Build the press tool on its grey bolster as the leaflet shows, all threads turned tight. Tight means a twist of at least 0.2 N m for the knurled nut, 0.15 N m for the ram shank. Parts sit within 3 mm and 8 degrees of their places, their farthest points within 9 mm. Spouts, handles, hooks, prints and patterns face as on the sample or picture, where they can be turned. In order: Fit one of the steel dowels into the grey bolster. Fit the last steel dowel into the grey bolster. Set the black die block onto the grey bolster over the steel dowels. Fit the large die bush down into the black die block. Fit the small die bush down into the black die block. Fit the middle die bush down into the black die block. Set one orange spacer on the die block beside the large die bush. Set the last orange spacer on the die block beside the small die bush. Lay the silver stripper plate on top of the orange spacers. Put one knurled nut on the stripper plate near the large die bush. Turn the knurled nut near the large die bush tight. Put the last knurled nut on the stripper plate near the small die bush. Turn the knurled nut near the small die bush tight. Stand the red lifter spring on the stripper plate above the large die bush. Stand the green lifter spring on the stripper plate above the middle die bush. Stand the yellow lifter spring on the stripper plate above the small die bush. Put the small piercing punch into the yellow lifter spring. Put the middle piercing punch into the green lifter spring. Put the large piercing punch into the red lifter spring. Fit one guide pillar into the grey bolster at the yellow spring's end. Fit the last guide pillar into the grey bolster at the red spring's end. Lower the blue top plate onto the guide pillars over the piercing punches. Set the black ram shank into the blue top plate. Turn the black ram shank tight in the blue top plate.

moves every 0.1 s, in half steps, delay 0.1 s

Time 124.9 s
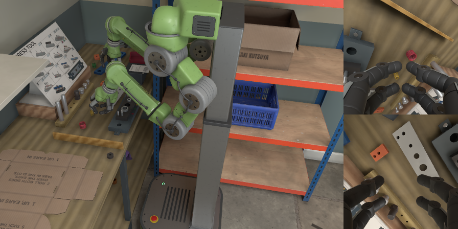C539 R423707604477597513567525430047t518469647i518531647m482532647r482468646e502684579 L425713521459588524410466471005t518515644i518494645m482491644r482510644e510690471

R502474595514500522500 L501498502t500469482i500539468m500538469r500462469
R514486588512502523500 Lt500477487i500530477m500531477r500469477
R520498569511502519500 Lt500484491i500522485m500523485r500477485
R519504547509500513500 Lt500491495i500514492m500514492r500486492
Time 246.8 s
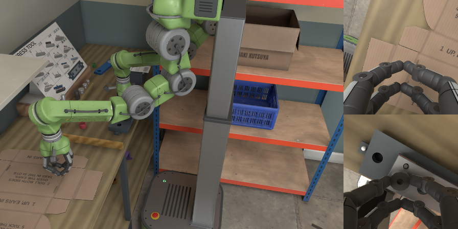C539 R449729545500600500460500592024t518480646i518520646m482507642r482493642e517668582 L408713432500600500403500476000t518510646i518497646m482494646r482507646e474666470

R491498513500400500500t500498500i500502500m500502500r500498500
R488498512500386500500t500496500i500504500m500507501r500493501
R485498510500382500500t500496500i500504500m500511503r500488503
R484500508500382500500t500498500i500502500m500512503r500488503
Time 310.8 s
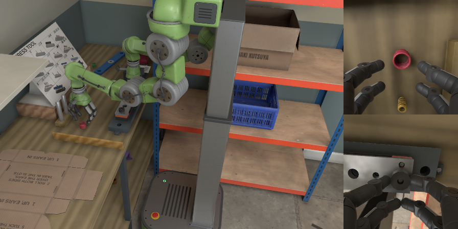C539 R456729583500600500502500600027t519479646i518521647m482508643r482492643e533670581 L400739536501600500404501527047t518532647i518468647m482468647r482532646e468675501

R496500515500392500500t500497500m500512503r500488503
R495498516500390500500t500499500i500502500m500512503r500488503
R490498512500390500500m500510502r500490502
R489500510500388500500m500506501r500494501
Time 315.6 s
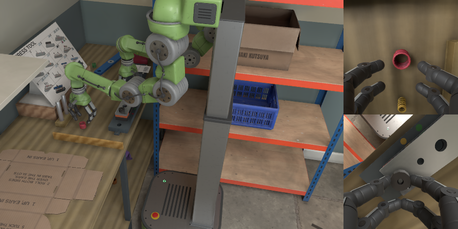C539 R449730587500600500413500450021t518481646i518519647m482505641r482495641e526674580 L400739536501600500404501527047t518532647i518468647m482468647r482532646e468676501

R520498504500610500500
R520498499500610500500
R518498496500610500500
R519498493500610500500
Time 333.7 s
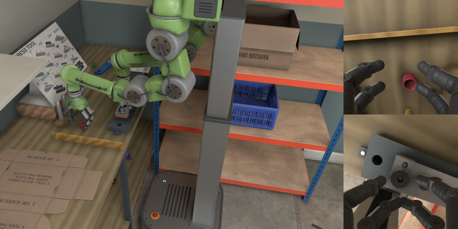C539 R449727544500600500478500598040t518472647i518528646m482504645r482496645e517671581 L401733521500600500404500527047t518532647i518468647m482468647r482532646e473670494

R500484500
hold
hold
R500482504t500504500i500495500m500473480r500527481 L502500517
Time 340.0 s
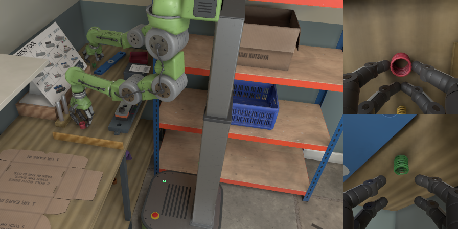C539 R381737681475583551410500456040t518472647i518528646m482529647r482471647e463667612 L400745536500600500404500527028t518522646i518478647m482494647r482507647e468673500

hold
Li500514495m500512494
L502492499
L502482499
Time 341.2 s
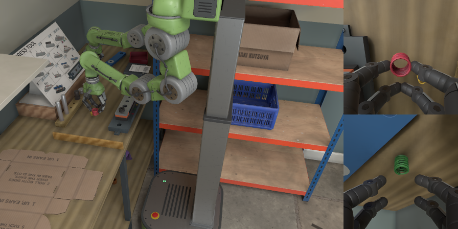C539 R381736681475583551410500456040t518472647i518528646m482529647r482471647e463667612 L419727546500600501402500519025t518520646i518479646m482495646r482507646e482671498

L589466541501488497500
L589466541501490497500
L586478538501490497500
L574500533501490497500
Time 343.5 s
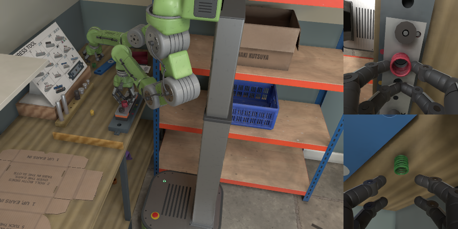C539 R381737680475583551410500456040t518472647i518528646m482529647r482471647e462667612 L447728559500600502400499507025t518520646i518479646m482495646r482507646e491675495

Lt500504499i500498499
Lt500504500i500497500
Lt500502500i500497500
Li500497501
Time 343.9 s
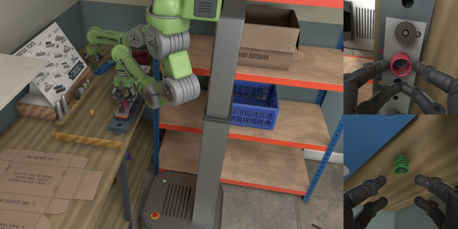C539 R381737680475583551410500456040t518472647i518528646m482529647r482471647e462667612 L447728559500600502400499507035t518526646i518475646m482495646r482507646e491675495

hold
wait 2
L502488499
L502474499
L501468497
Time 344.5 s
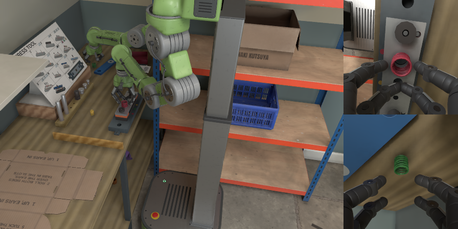C539 R381737680475583551410500456040t518472647i518528646m482529647r482471647e462667612 L447727559499600502400499507037t518526646i518474647m482495646r482507646e491674495

L501472497
L501482497
hold
hold
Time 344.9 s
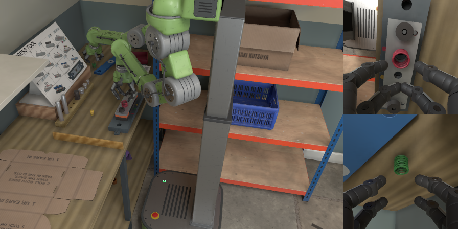C539 R381737680475583551410500456040t518472647i518528646m482529647r482471647e462667612 L447721559499600502400499507037t518526646i518474647m482495646r482507646e491672495

hold
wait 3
R501510497t500505500i500495500m500495500r500505500
R500522496
R500524496t500505500m500495500r500505500
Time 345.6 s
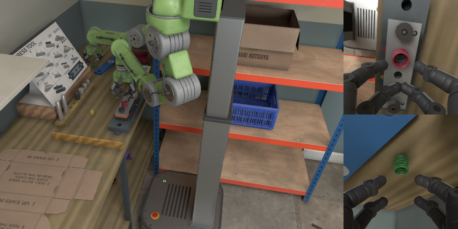C539 R381738680475583551410500456036t518474647i518526646m482526647r482473647e462666612 L447721559499600502400499507037t518526646i518474647m482495646r482507646e491672495

R501520497t500505500i500496500m500495500r500505500
R501508497t500505500i500496500m500495500r500505500
Rt500505500i500496500m500495500r500505500
Rt500505500i500496500m500495500r500505500
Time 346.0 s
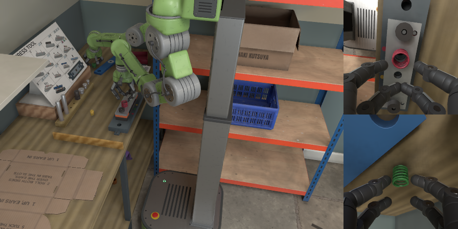C539 R381742680475583551410500456025t518481647i518521646m482521647r482479647e461666612 L447721559500600502400499507037t518526646i518474647m482495646r482507646e491672495

R504498498t500505500i500496500m500495500r500505500
Rt500501500i500501500m500495500r500505500
Rm500495500r500505500
Rm500495500r500505500
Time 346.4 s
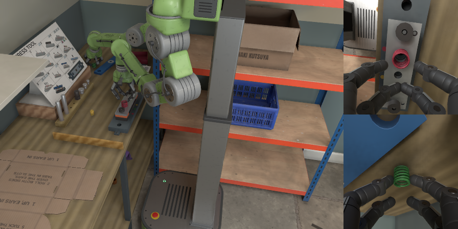C539 R381742680475583551410500456022t518483647i518521647m482515647r482485647e461666613 L447721559499600502400499507037t518526646i518474647m482495646r482507646e491672495

Ri500499500m500495500r500505500
Rm500495500r500505500
Rm500495500r500505500
Rm500495500r500505500
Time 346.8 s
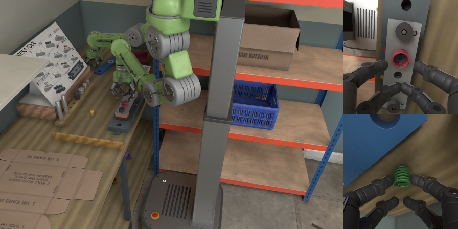C539 R381742680475583551410500456022t518483647i518521647m482509647r482491647e461666613 L447721559500600502400499507037t518526646i518474647m482495646r482507646e491672495

Rt500502499i500497499m500498499r500502499
Rt500506498i500492498m500494497r500506497
Rt500509497i500487496m500490495r500510495
Rt500510496i500486495m500488494r500512494
Ri500486495
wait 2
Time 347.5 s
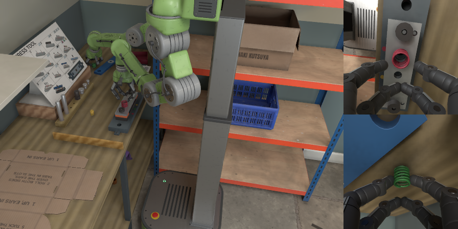C539 R381742680475583551410500456019t518485646i518520646m482506646r482494646e461666613 L447721559500600502400499507037t518526646i518474647m482495646r482507646e491672495

R501494497
hold
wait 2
R505484496 L497486499t500499501i500501500m500479501r500519501
R506472490499498498500 L487476497502504499500
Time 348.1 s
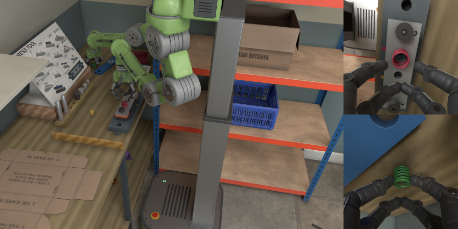C539 R381742680475583551410500456019t518485646i518520646m482506646r482494646e461666612 L447721559500600502400499507037t518526646i518474647m482495646r482507646e491672495

R519464471497488495500 L462490499505510497500t500499500
R533462448497478490500e550546466 L434512501508514498500e483498511
R543466430496472487500e560550459 L418532500510518497500m500497500e460500522
R549470418493466486500e558542460 L411542501512520497500
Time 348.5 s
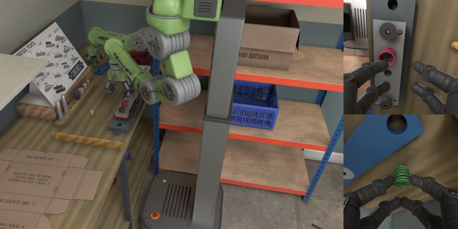C539 R384736675474584547414502449019t518485646i518520646m482506646r482494646e468672608 L439720559501600505401500513035t518525647i518474646m482476647r482525647e487671498

R552476415493464486500e561534461 L409548500512520497500
R553482414493462486500e558528463 L411550499513520498500
R553484414494462487500e554522465 L416546501513518500500
R551484413494462487500e554518465 L425540501512516501500
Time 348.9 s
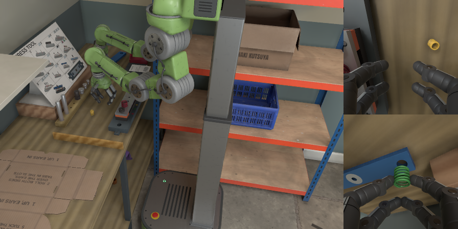C539 R396730655472589535433508426019t518485646i518520646m482506646r482494646e485681597 L418732560507599513404502530035t518525646i518474646m482475647r482525647e472671504

R550484411495462489500e550516466 L444530499510512502500
R547486410495462489500e549514469 L463520498507508501500
R544488407496462491500e548510470 L483510497
R541488406496462491500e544508472 L495502498
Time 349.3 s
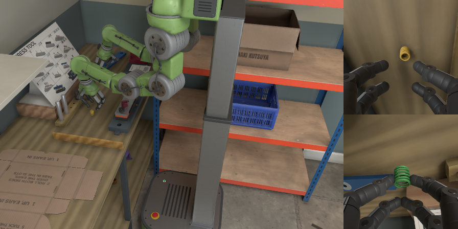C539 R405727638470592526454509412019t518485646i518520646m482506646r482494646e494684591 L407737561508598518407501537035t518525646i518474646m482475647r482525647e466671506

R538490405496462491500
R536492405498462492500 L502498499
R533494404497462495500
R533494404496460495500
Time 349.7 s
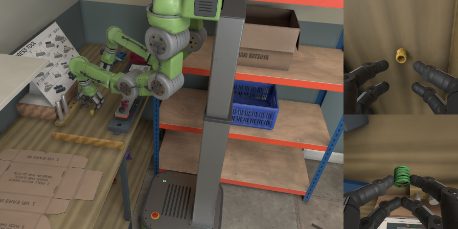C539 R414725616469594515484510402019t518485646i518520646m482506646r482494646e506685584 L406738561508598518407501537035t518525646i518474646m482475647r482525647e465671506

R538494405495458498500
R544494407491458500500
R550494411490456503500
R552494415487456506500
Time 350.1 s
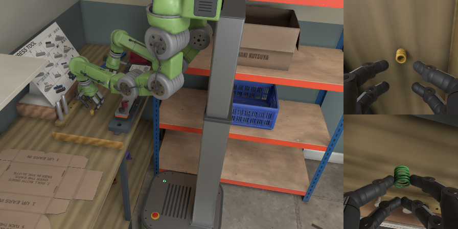C539 R422724596468595501514506401019t518485646i518520646m482506646r482494646e517685581 L406738561508598518407500537035t518525646i518474646m482475647r482525647e465671506

R554492420487456509500
R558494423486456512500
R559494424485456514500
R559494429485458514500
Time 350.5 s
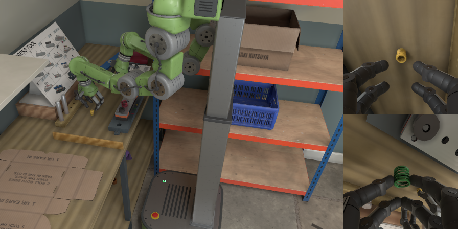C539 R434722579463591482544500410019t518485646i518520646m482506646r482494646e532685579 L406738561508598518407500537035t518525646i518474646m482475647r482525647e465671506

R554496433486462516500
R551500440488466517500
R537506457491476513500
R523512473495486507500
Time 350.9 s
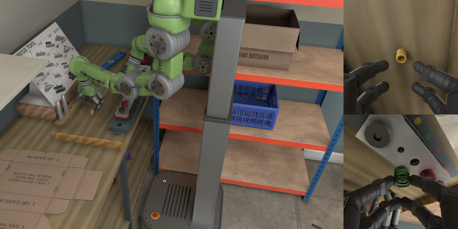C539 R444721565460584464566500425019t518485646i518520646m482506646r482494646e545683578 L406738561508598518407500537035t518525646i518474646m482475647r482525647e465671506

R510510488497494504500
hold
hold
hold
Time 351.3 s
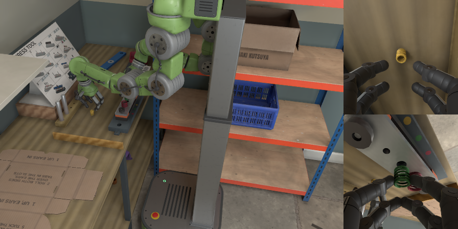C539 R446723563459583461569500428019t518485646i518520646m482506646r482494646e547682577 L406738561508598518407500537035t518525646i518474646m482475647r482525647e465671506

hold
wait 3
R501500497
R501502497
hold
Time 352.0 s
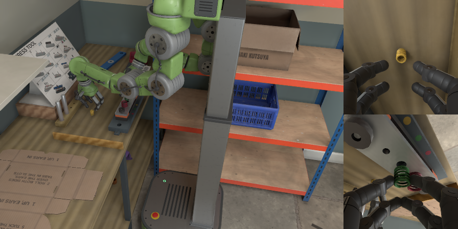C539 R446723563460583461569500428019t518485646i518520646m482506646r482494646e547682577 L406738561508598518407500537035t518525646i518474646m482475647r482525647e465671506

hold
R502500499
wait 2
R502504499
R503510501498500501500
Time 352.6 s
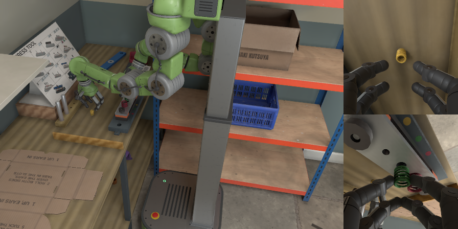C539 R446724563460583461569500428019t518485646i518520646m482506646r482494646e547683577 L406738561508598518407500537035t518525646i518474646m482475647r482525647e465671506

R503510501
R502506499
R501504497
hold
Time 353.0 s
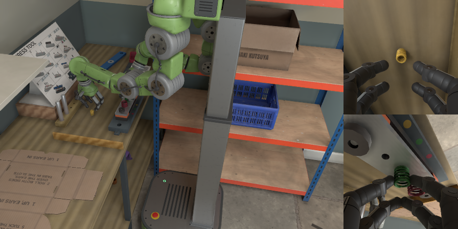C539 R446725563459582460569499428019t518485646i518520646m482506646r482494646e547683577 L406738561508598518407500537035t518525646i518474646m482475647r482525647e465671506

hold
R502498499t500496500i500503500
Rt500497499
Rt500497499i500502499
Rt500496499i500503500
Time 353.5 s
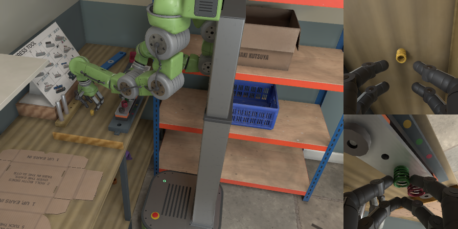C539 R446726563459582460569499428023t518482646i518522646m482506646r482494646e547683577 L406738561508598518407500537035t518525646i518474646m482475647r482525647e465671506

Rt500494501i500503500
hold
hold
hold
hold
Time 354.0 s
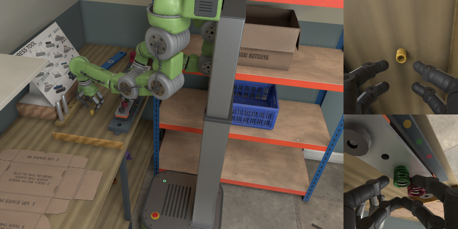C539 R446725563459582460569499428032t518476646i518524646m482506646r482494646e547683577 L406738561508598518407500537035t518525646i518474646m482475647r482525647e465671506

R502488499
R502474499
R502468499
R502472499
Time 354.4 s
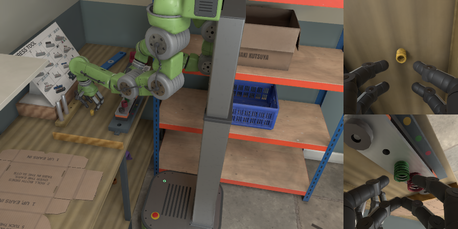C539 R446722563459582460569500428032t518476646i518524646m482506646r482494646e547682577 L406738561508598518407500537035t518525646i518474646m482475647r482525647e465671506

R502482499
hold
hold
hold
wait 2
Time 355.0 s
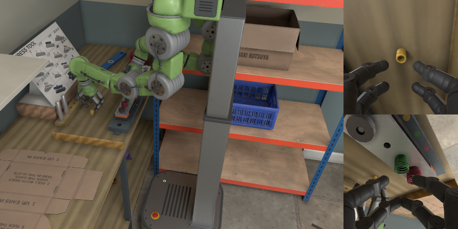C539 R446719563459582460569499428032t518476646i518524646m482506646r482494646e547682577 L406738561508598518407500537035t518525646i518474646m482475647r482525647e465671506

hold
L501512497t500496500i500505500m500505500r500494500
L501524497
L501528497t500496500i500505500m500505500r500494500
L502524499t500496500i500505500m500506500r500494500
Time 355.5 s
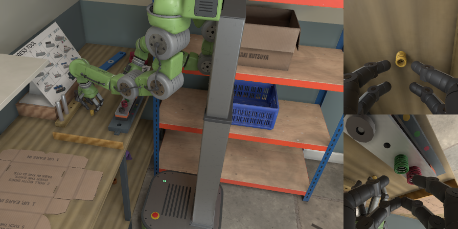C539 R446719563459582460569499428032t518476646i518524646m482506646r482494646e547682577 L406741560508598518407500537027t518521646i518478646m482479647r482521647e465671507

L502514499t500496500i500505500m500505500r500494500
Lt500496500i500505500m500506500r500494500
Lt500496500i500505500m500506500r500494500
Lt500496500i500505500m500506500r500494500
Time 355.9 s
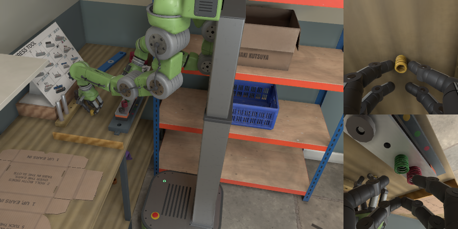C539 R446719563459582460569499428032t518476646i518524646m482506646r482494646e547682577 L406744560508598518407500537017t518517646i518484647m482485647r482514647e465672507

Lt500496500i500505500m500506500r500494500
L502498499t500501500i500500499m500506500r500494500
Lm500506500r500494500
Lt500498499i500504499m500502499r500498499
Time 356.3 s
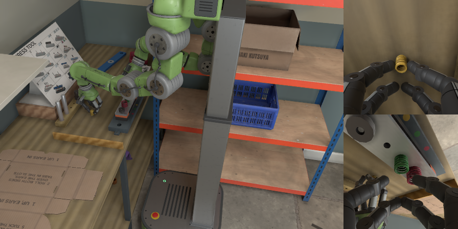C539 R446719563459582460569499428032t518476646i518524646m482506646r482494646e547682577 L406744560508598518407500537016t518517647i518485647m482492647r482507647e465672507

Lt500493498i500509498m500506497r500494497
Lt500490497i500514496m500510494r500490494
Lt500489497i500516494m500512494r500488494
Lt500490496
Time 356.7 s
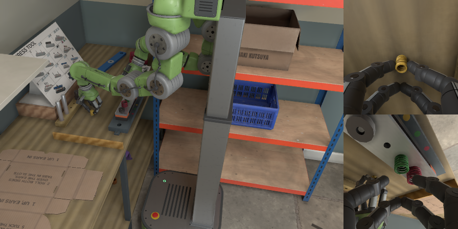C539 R446719563459582460569499428032t518476646i518524646m482506646r482494646e547682577 L406744560508598518407500537012t518515647i518486647m482494646r482505646e465672507

hold
hold
R513498503503500496500 L502486499
R525494510507500492500 L504470500
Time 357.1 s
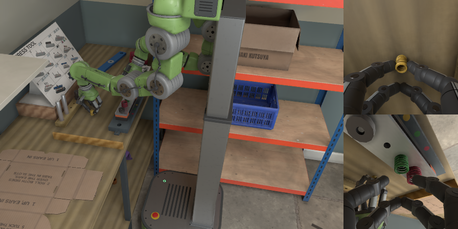C539 R446719563460582460569499428032t518476646i518524646m482506646r482494646e547682577 L406744560508598518407500537012t518514647i518486647m482494646r482505646e465672507

R544490521515498486500 L521454506
R558488527522498480500 L542444513500498500500
R569486531524500477500e512492507 L570444524498496501500
R574486533525500474500e511498508 L590452534498494501500
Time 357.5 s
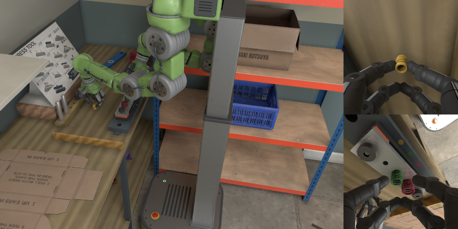C539 R458717569472592473570500428032t518476646i518524646m482506646r482494646e550679577 L414732563507598518407500536012t518514647i518486647m482494646r482505646e471671505

R575486535526500472500e510496511 L600458536499494498500
R573488535526500472500e511484513 L601458537501494497500e527498496
R569488535525500474500e513486514 L601460537499494498500
R562490532523500475500 L600464536500494500500
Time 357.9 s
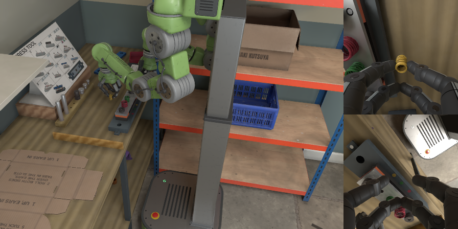C539 R472715576487598488569500428032t518476646i518524646m482506646r482494646e552677579 L433724571506598518405500532012t518514647i518486647m482494646r482505646e480672504

R549492523519500480500 L594478532500494500500
R534494515514500487500 L578496528501494497500
R519498506 L548518516
L519530506
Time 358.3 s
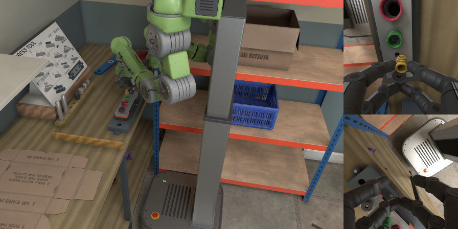C539 R482713581499600500569500428032t518476646i518524646m482506646r482494646e556673581 L451722577505598518404500527012t518514647i518486647m482494646r482505646e488673502

L502522499
L499508498
hold
hold
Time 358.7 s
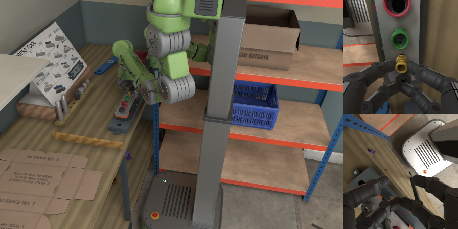C539 R482713581500600500569500428032t518476646i518524646m482506646r482494646e556673581 L451725578506598518404500527012t518514647i518486647m482494646r482505646e488674501

hold
hold
hold
L499506498
L499510498499500498500
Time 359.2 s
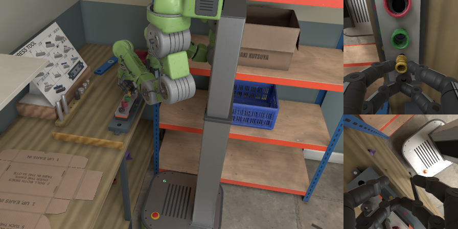C539 R482713581499600500569500428032t518476646i518524646m482506646r482494646e556673581 L452725578506598518404500527012t518514647i518486647m482494646r482505646e488674501

L501510497
L502506499
hold
L500500500
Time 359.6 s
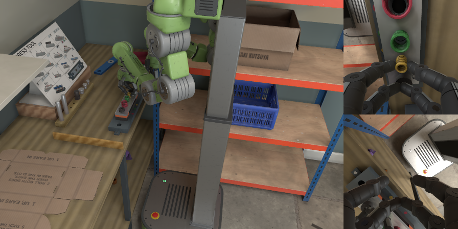C539 R482713581500600500569500428032t518476646i518524646m482506646r482494646e556673581 L452727577507598518404502527012t518514647i518486647m482494646r482505646e488675501

hold
hold
Lt500504500i500498500
Lt500503499
Lt500503499
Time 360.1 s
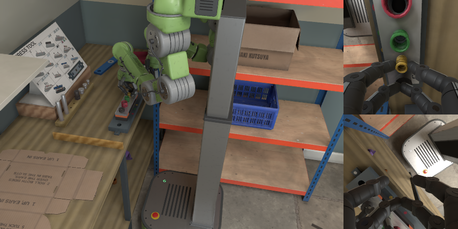C539 R482713581499600500569500428032t518476646i518524646m482506646r482494646e556673581 L452727578507598518404501527015t518517647i518486647m482494646r482505646e488675501

Lt500504499i500498500
Lt500504501i500497500
Lt500503501
Lt500501501i500497500
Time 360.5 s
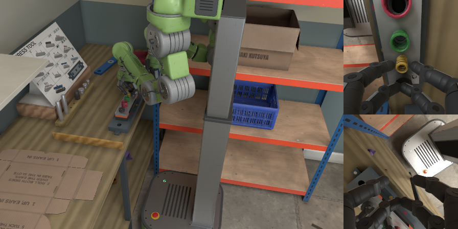C539 R482713581499600500569500428032t518476646i518524646m482506646r482494646e556673581 L452727578507598518404501527023t518522647i518482647m482494646r482505646e488675501

Li500497500
Li500497500
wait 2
L501488497
L501474497
